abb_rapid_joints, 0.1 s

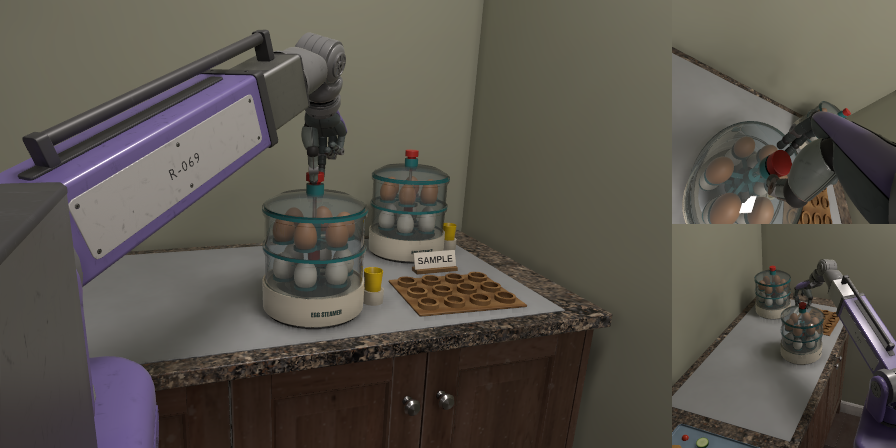R joints 47 110 78 15 -77 -25, 518 -408 271, -1 0 -100, 94 -35 -1, 37, tips 15 20 121, 23 73 123, 6 72 122, -8 29 69, -17 31 59. Torso joints 698. Base. Camera -388 -167 440, 92 -29 -27, -29 -96 3
MoveAbsJ [46.6,109.7,78.2,15.4,-76.6,-25.4], vmax, fine, tool0;
g_MoveTo 37.3;
Set_thumb [14.8,20.5,121.4];
Set_index [23.5,73.4,122.9];
Set_middle [5.9,72.0,122.1];
Set_ring [-8.1,28.8,69.2];
Set_little [-17.3,31.0,59.0];
Set_torso [698.2];
Set_base [0.0,0.0,0.0];

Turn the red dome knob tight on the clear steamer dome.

MoveAbsJ [50.7,108.2,117.8,31.6,-87.7,-55.1], vmax, fine, tool0;
g_MoveTo 37.6;
Set_thumb [14.7,20.8,122.1];
Set_index [23.5,73.9,122.9];
Set_middle [5.8,73.5,122.9];
Set_ring [-9.1,30.8,77.2];
Set_little [-17.3,32.0,66.0];
Set_base [0.0,0.1,0.0];
